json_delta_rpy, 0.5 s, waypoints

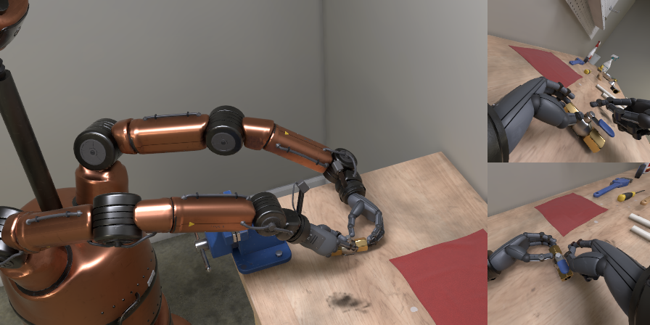R 654 187 56, -4 72 -69, 94 -22 -28, 0, tips 27 65 80, 24 92 102, 4 34 54, -8 32 49. L 703 233 38, 9 -98 -17, -99 -11 9, 28, tips 13 -19 104, 18 -60 105, 3 -60 106, -10 -61 103. Camera 1067 -769 1181, -42 64 -65, 88 47 -10

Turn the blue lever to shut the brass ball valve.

{"right": {"position": {"x": 0.1, "y": -0.1, "z": 0.0}, "thumb": {"thumb_x": 0.0, "thumb_y": 0.2, "thumb_z": 0.0}, "index": {"index_x": -0.1, "index_y": 0.4, "index_z": -0.3}, "middle": {"middle_x": 0.1, "middle_y": -0.5, "middle_z": 0.1}, "ring": {"ring_x": 0.0, "ring_y": -0.6, "ring_z": 0.7}}, "left": {"position": {"x": 4.1, "y": 1.4, "z": -0.3}, "rotation": {"roll": 0.0, "pitch": 0.0, "yaw": -0.7}, "grip": 0.52, "thumb": {"thumb_x": -0.1, "thumb_y": 7.0, "thumb_z": 1.0}, "index": {"index_x": 0.0, "index_y": -7.4, "index_z": 0.0}, "middle": {"middle_x": 0.0, "middle_y": -7.4, "middle_z": 0.0}, "ring": {"ring_x": -0.7, "ring_y": -6.8, "ring_z": -0.9}}}
